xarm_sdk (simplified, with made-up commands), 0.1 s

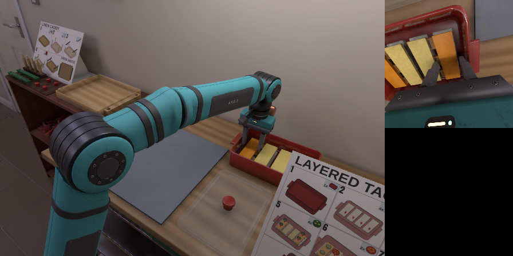R 809 100 61, 0 0 -100, -37 93 0, 49. Camera 208 -360 620, 48 67 -57, 82 -56 3
arm.set_servo_cartesian([808.6, 100.0, 60.8, -180.0, -0.2, -158.1])
arm.set_gripper_position(379)

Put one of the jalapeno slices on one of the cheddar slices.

arm.set_servo_cartesian([795.2, 120.1, 102.8, -180.0, -0.1, -158.1])
